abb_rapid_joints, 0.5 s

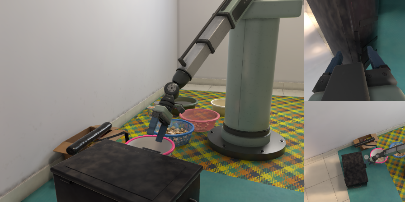R joints 31 49 156 156 54 -15 23, 723 -345 310, 65 -14 -74, -73 16 -67, 77. Camera 1698 34 766, -89 -36 -28, -36 93 -3
MoveAbsJ [30.6,49.4,155.9,155.9,53.8,-15.1,23.3], vmax, fine, tool0;
g_MoveTo 76.6;

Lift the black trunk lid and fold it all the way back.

MoveAbsJ [30.1,49.2,167.6,167.6,54.3,-14.7,23.3], vmax, fine, tool0;
